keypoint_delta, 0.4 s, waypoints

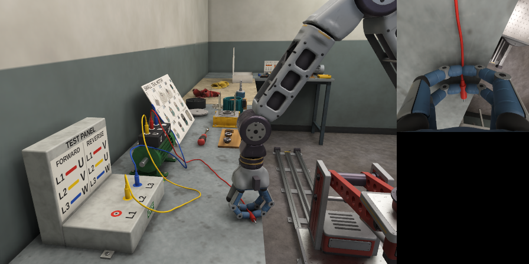R 131 461 662, 0 100 0, 99 0 15, 0, tips 19 -6 130, 18 5 130, -18 11 129, -18 -11 129. Base. Camera 458, 0 32 95, 100 1 0

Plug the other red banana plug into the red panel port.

R506409493406472495401487501t500517486i500474478m500475482r500526481 B500500500
